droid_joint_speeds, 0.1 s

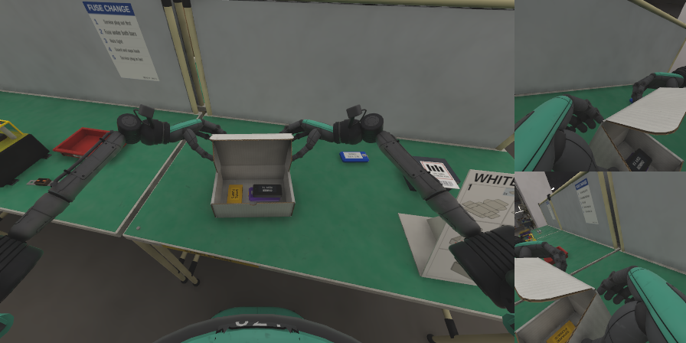R joints 39 35 -33 79 103 -59 -6, 541 -89 188, -28 75 -60, 89 44 13, 64, tips 14 7 124, 21 86 126, 4 86 125, -12 86 121, -27 88 109. L joints 39 41 -34 81 107 -57 -7, 537 117 193, -26 -76 -60, -90 42 -13, 63, tips 14 -7 124, 21 -86 125, 4 -86 125, -12 -87 122, -28 -89 109. Torso joints 324. Base. Head 0 46. Camera 103 0 577, 66 0 -75, 0 -100 0

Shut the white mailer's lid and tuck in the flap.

[-0.43, 0.14, 0.18, 0.42, 0.02, 0.26, -0.48, 0.51, 0.011, 0.149, -0.020, 0.000, -0.079, -0.010, 0.000, -0.031, -0.010, 0.000, 0.000, 0.000, 0.000, 0.000, 0.000, -0.44, 0.16, 0.16, 0.44, -0.04, 0.31, -0.45, 0.44, 0.000, 0.000, 0.000, 0.000, 0.000, 0.000, 0.000, 0.000, 0.000, 0.000, 0.000, 0.000, 0.000, 0.000, 0.000, 0.001, 0.000, 0.000, 0.00, 0.00, 0.00]
